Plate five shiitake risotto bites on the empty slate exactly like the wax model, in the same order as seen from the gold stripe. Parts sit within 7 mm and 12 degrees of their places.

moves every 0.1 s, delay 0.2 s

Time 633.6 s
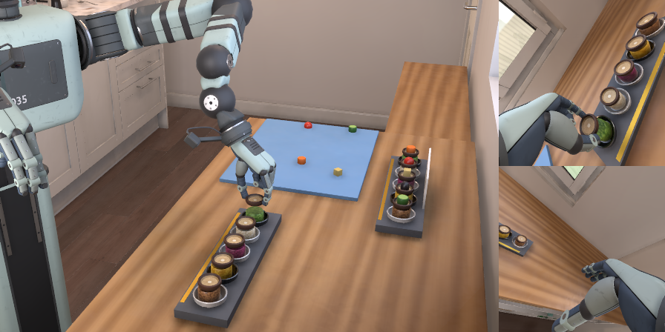C525 R424588429499600500574501433081t513490603i518589604m503590605r489590602e339532451 L503640508501600500417501556022t512484604i512438605m505463557r492465551e489564583

hold
hold
hold
L500500501
L500500502
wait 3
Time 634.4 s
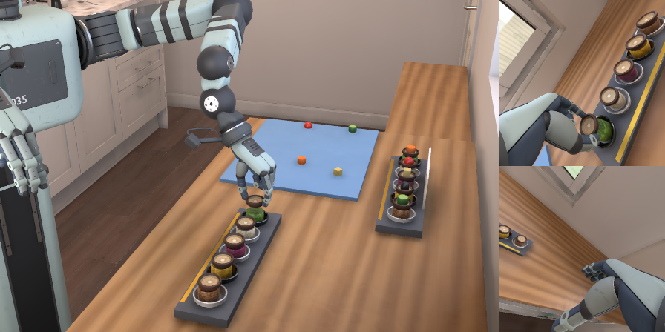C525 R424588429499600500574501433081t513490603i518589604m503590605r489590602e339532451 L503640508501600500417501556022t512484604i512438605m505463557r492465551e489565583

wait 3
L499503501
L499507502
L499507501
L499504501500500500500t500498500
L499502501t500499500i500501500
L499501501t500501500i500499500
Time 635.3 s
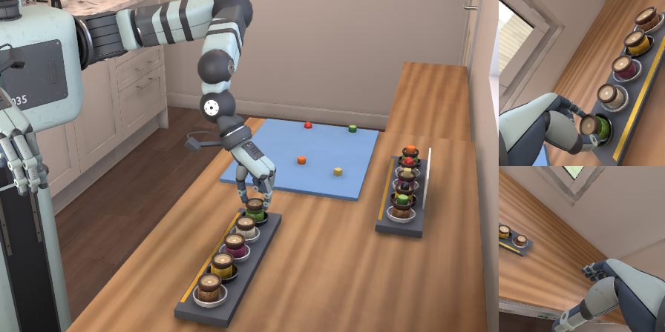C525 R424588429499600500574501433081t513490603i518589604m503590605r489590602e339532451 L503642508501600500417501556022t512484604i512438605m505463557r492465551e489566583

hold
Lt500501500i500499500
Lt500501500i500499500
Lt500503500i500497500
Lt500505500i500494500m500500501r500500501
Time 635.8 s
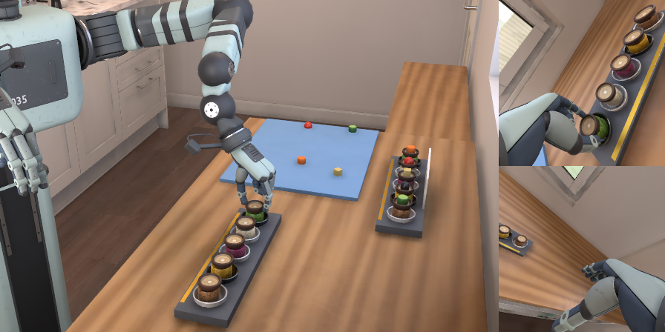C525 R424588429499600500574501433081t513490603i518589604m503590605r489590602e339532451 L503643509501600500417501556024t512486605i512436606m505463557r492465551e489566583

Li500495500m500500503r500501503
Lm500500504r500501503
L499497500r500501503
L499492500m500500502
L501486504
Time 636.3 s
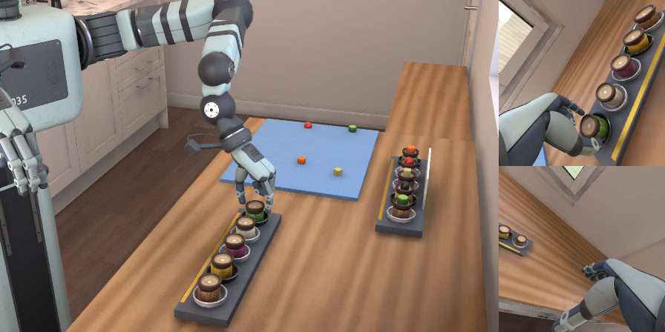C525 R424588429499600500574501433081t513490603i518589604m503590605r489590602e339532451 L503643509501600500417501556031t512491605i512430606m505463561r492466554e489566583

L505481511500499500500
L511482521500498500500t500496500i500503500
L518488534500497500500t500495500i500504500
L523494544500496500500i500505500e497508544
L526497548500496500500t501496500i501504500e494512548
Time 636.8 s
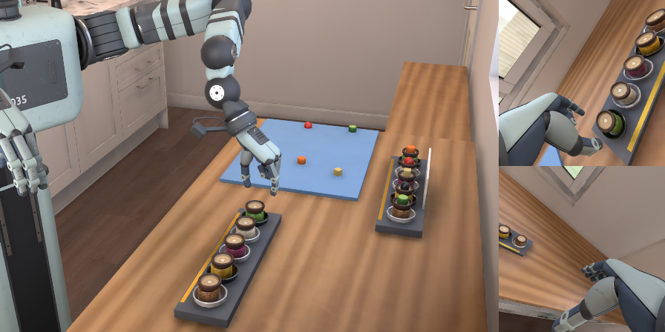C525 R424588429499600501574501433081t513490603i518589604m503590605r489590602e339532451 L506636513501600500417501555031t512490605i512431606m505463562r492466555e489563589

L526499548500497500500t501500500i500501500e491513546
L526499547500497500500t500499500e488514544
L525499548500496500500t500501500
L525499548500496500500
L526499547501496500500
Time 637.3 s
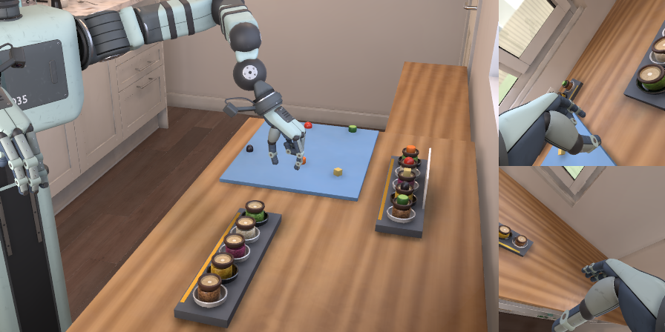C525 R424588429499600500574501433081t513490603i518589604m503590605r489590602e339532451 L521635541501600500413501549024t513486605i512435606m505463562r492466555e484569614

L526499548501496499500
L526499548500496499500
L526499548500496500500
L525499547500497500500t500499500
L525499547500497499500
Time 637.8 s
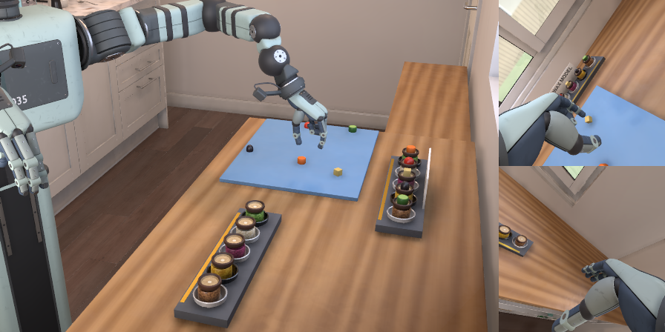C525 R424588429499600500574501433081t513490603i518589604m503590605r489590602e339532451 L536635567501600500409501542025t513487605i512435606m505463562r492466555e475576631

L525499548500496499500
L525498548500496500500
L526498547501496500500
L526499547501496499500
L525500547501496499500
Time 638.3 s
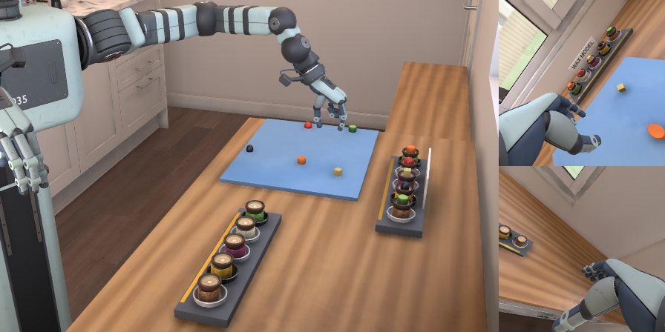C525 R424588429499600500574501433081t513490603i518589604m503590605r489590602e339532451 L550635594500600500407500536024t513486605i512435606m505463562r492466555e469581638

L525501547500496500500
L524503545500496500500
L522506541500496499500
L518511536501496499500
L513514528501496499500
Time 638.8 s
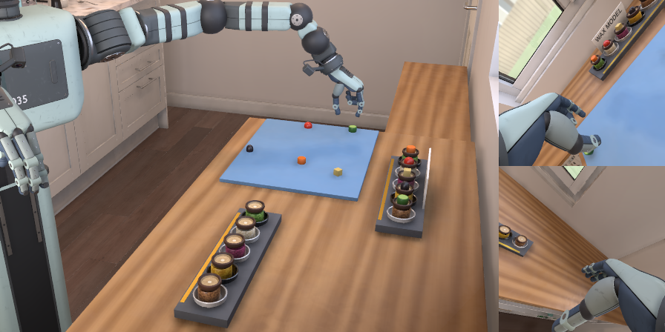C525 R424588429499600500574501433081t513490603i518589604m503590605r489590602e339532451 L564636619500600499404500529024t513486605i512435606m505463562r492466555e473578634

L509514520500497500500
L505513513500497500500
L502511507
L500508504
L499504502
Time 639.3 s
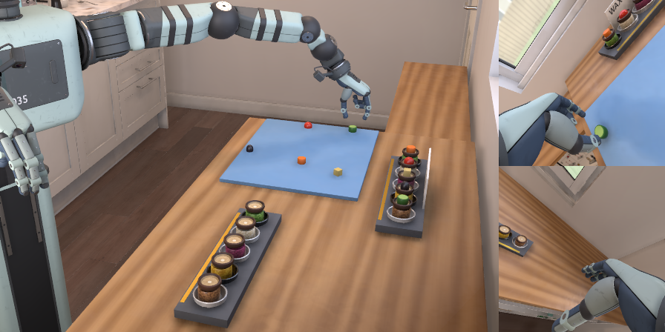C525 R424588429499600500574501433081t513490603i518589604m503590605r489590602e339532451 L570643630500600500403500524024t513486605i512435606m505463562r492466555e480579624

hold
hold
hold
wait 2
L497498499
hold
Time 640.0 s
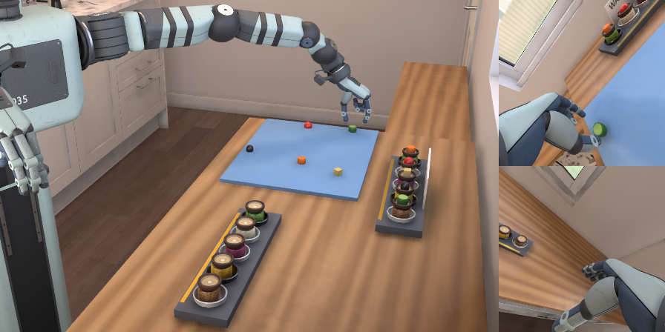C525 R424588429499600500574501433081t513490603i518589604m503590605r489590602e339532451 L571646631501600500403501524024t513486605i512435606m505463562r492466555e481580623

hold
hold
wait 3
L496504500i500501500
L494509500t500495499i501505499m500500499r500500499
L495510500t500499500i500502500m500500501r500500501
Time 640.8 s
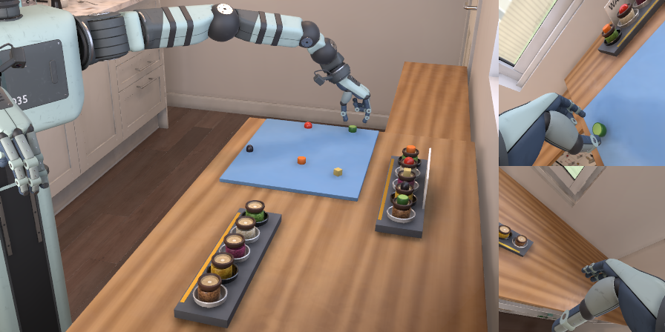C525 R424588429499600500574501433081t513490603i518589604m503590605r489590602e339532451 L570646631501600500403501524024t513486605i512435606m505463562r492466555e481580623

L497509500t500498500i500502500m500500501
L498506499t500497500i500503500m500500499r500500499
L498503499t500498500i500503500m499500500r500499500
Lt500496500i500505500r500499500
L498499500t500496500i500504500m500500501r500500501
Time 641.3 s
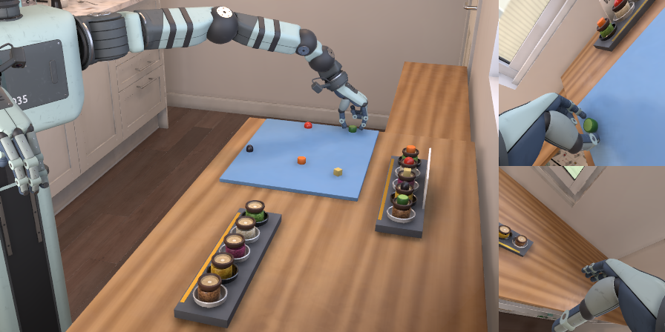C525 R424588429499600500574501433081t513490603i518589604m503590605r489590602e339532451 L569651631501600500403501524018t513482604i513440605m505464562r492466555e480582625

Lt500496500i500505500
Lt500496500i500505500
Lt500496500i500505500
Lt500499500i500502500
Lt500497499i501504499m500500498r500500498
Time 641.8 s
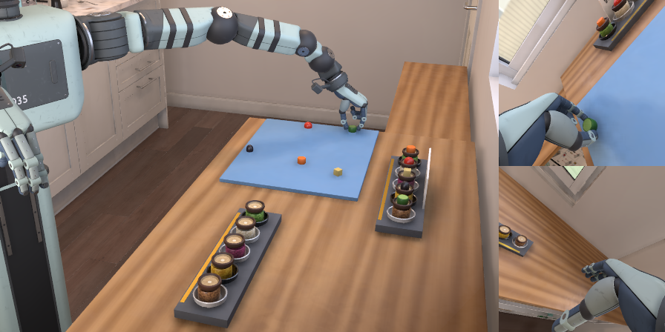C525 R424588429499600500574501433081t513490603i518589604m503590605r489590602e339532451 L569652631501600500403501524011t513478605i513445606m505464562r492466556e480582625

hold
L498498500t500494499i500506499m500500497r500500497
L498491500m500500497
L498482499r500500498
L497473496500501500500m500500498r500499498
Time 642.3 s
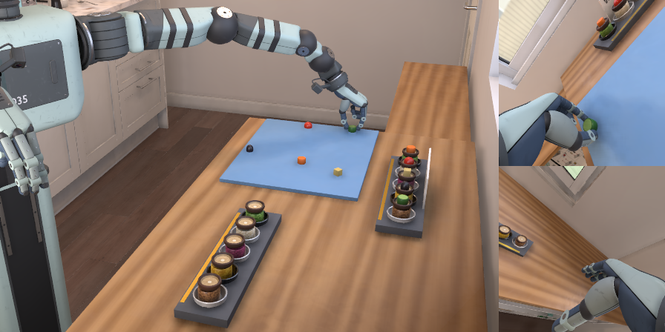C525 R424588429499600500574501433081t513490603i518589604m503590605r489590602e339532451 L569651631501600500403501524010t513477604i513446606m505463560r492466553e480582625

L494468490500503500500
L487469476500504500500
L481474462500505500500
L477482454500507500500
L475491451500507500500
